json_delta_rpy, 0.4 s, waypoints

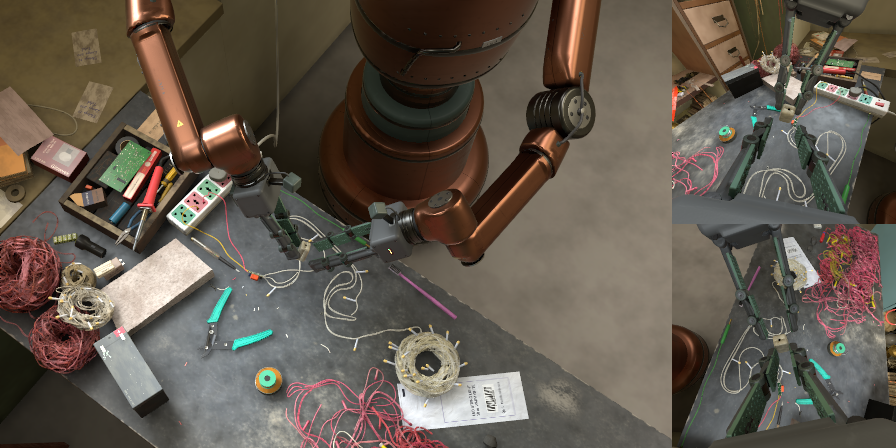R 581 -417 186, 42 32 -85, 89 -31 33, 20. L 604 -360 173, -8 -83 -55, -90 30 -33, 42. Camera 1213 -481 1686, -40 9 -91, 17 99 3

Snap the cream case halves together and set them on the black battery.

{"right": {"position": {"x": 19.5, "y": -64.2, "z": 10.0}, "rotation": {"roll": -11.0, "pitch": 1.8, "yaw": 3.9}, "grip": 0.00}, "left": {"position": {"x": 9.0, "y": 28.9, "z": 6.0}, "rotation": {"roll": -0.1, "pitch": 0.0, "yaw": 0.1}}}
